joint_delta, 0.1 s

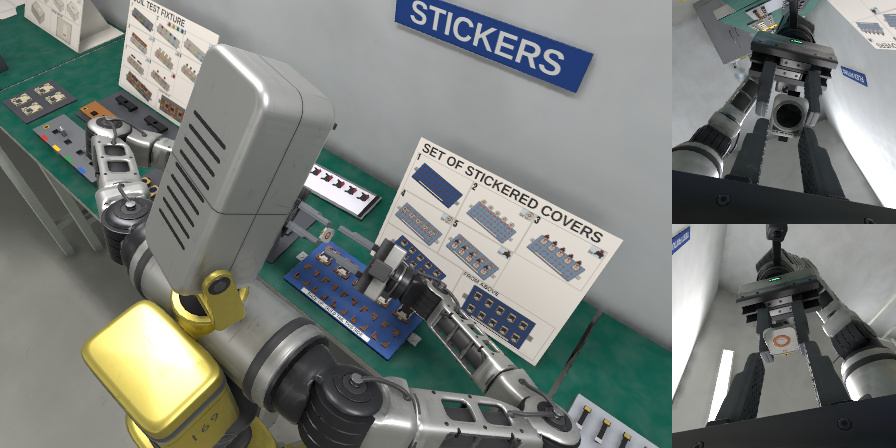R joints 60 49 -89 113 12 46 -164, 315 12 196, -21 93 30, -82 0 -57, 39. L joints 77 71 -99 132 6 29 -151, 305 48 210, 0 -100 0, 82 0 58, 29. Torso joints 372. Base. Camera -105 -349 899, 49 42 -76, 65 -76 0

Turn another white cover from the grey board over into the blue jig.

R471481534494471485525500 L500500500500500500500498 B500500500
